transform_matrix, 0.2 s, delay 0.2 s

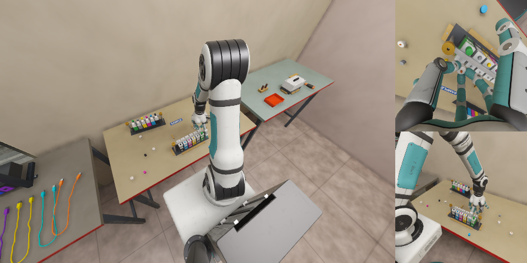R 469 -161 131, 0 0 -100, 33 95 0, 13, tips 0 -13 146, 91 -29 144, 9 12 146, -8 12 146, -95 -31 143. Base. Camera 3 147 861, 49 -31 -82, -53 -85 0
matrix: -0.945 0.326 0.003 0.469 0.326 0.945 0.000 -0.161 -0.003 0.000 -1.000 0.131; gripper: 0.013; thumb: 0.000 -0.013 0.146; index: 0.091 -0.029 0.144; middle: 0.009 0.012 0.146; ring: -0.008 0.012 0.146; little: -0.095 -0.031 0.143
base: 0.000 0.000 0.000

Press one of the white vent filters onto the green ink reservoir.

matrix: -0.945 0.326 0.003 0.470 0.326 0.945 0.000 -0.162 -0.003 0.001 -1.000 0.118; gripper: 0.000; thumb: 0.000 0.003 0.136; index: 0.089 -0.029 0.145; middle: 0.001 -0.001 0.138; ring: 0.000 0.000 0.138; little: -0.099 -0.032 0.140
